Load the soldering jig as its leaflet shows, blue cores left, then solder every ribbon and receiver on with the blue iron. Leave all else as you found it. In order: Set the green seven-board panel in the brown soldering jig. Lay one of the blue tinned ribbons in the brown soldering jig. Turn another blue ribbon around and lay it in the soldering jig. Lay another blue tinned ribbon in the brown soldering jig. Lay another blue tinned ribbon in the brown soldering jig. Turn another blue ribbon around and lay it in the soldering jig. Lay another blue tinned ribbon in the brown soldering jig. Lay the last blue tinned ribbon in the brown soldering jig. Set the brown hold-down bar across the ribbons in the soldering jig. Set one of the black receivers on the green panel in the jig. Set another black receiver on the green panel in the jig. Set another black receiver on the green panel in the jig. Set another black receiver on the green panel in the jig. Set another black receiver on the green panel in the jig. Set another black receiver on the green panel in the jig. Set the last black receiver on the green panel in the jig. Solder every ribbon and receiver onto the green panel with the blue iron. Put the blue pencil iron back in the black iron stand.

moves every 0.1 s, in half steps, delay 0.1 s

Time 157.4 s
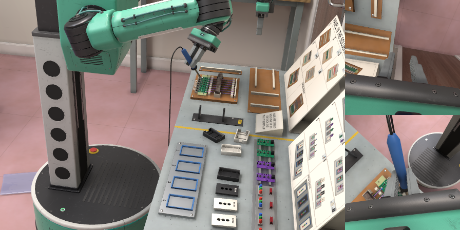C531 R519684643451576456432499574017e529606583 L590671701499600500515500599032e536622777

hold
hold
hold
hold
hold
hold
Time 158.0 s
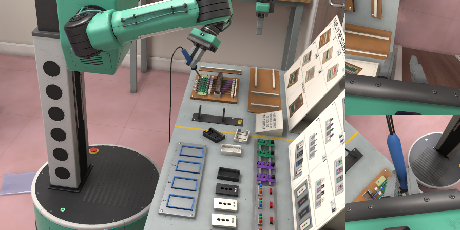C531 R519684643451576456432499574017e529606583 L590671701499600500515500599032e536622777

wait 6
R498496498
R497492494
R497492484
R495494476
R496498478
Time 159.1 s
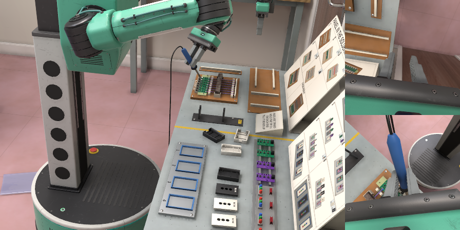C531 R519683642451575456432499574017e529605580 L590671701499600500515500599032e536622777

R497502486
R499506494
R498506498
R498502498
hold
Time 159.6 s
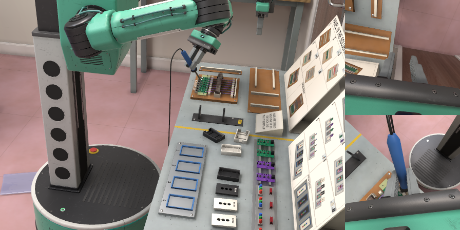C531 R519684639451576456432499574017e528605579 L590671701499600500515500599032e536622777

hold
hold
hold
hold
hold
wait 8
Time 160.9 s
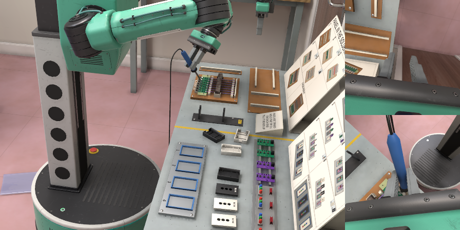C531 R519684639451576456432499574017e528606579 L590671701499600500515500599032e536622777

hold
hold
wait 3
R497496496
R497492493
R495492483
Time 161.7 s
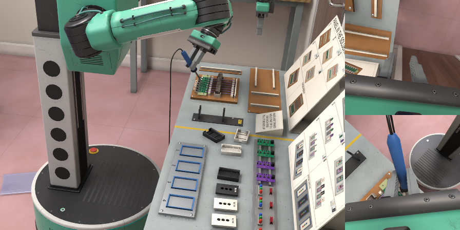C531 R519683639451575456432499574017e528605578 L590671701499600500515500599032e536622777

R493494475
R493498477
R495502485
R497506494
R498506498
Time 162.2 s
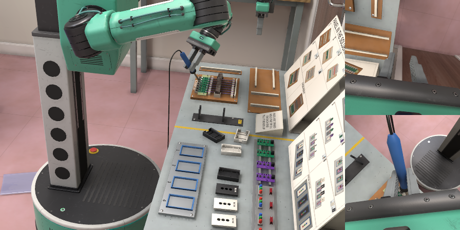C531 R518684635451575456432499574017e527605574 L590671701499600500515500599032e536622777

hold
hold
hold
hold
hold
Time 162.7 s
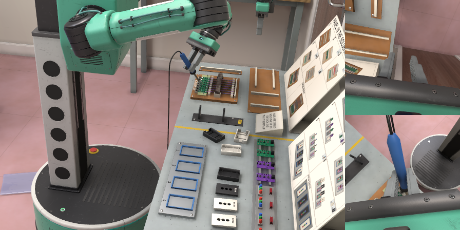C531 R518684635451576456432499574017e527605574 L590671701499600500515500599032e536622777

hold
hold
hold
hold
hold
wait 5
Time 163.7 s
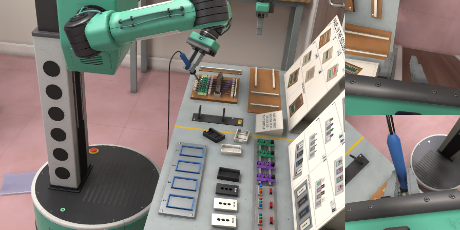C531 R518684635451576456432499574017e527605574 L590671701499600500515500599032e536622777

hold
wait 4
R497496496
R498492492e496492499
R497492482
R493494477
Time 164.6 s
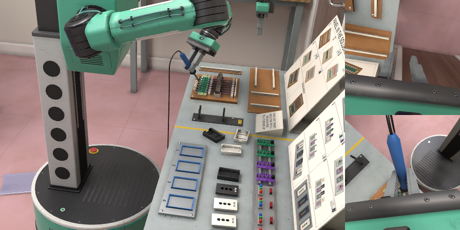C531 R518683634451575456432499574017e527604573 L590671701499600500515500599032e536622777

R494498479
R497502486
R499504494
R498504498
R498502498
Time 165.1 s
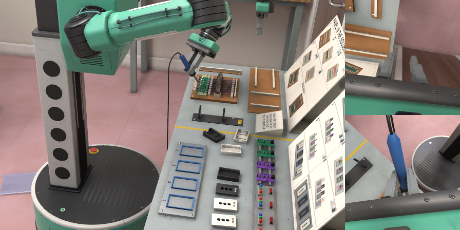C531 R517683630451575456432499574017e526604570 L590671701499600500515500599032e536622777

hold
hold
R498500498
hold
hold
